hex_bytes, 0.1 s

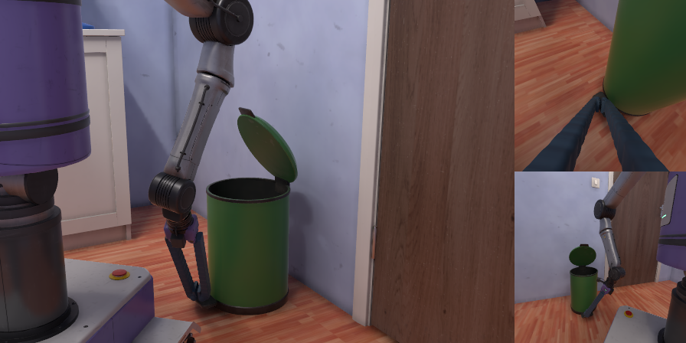R -168 716 1423, 8 87 49, 99 0 -16, 0. Camera 777, 0 24 97, 100 0 0

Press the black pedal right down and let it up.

81B8067DA800800800FFF
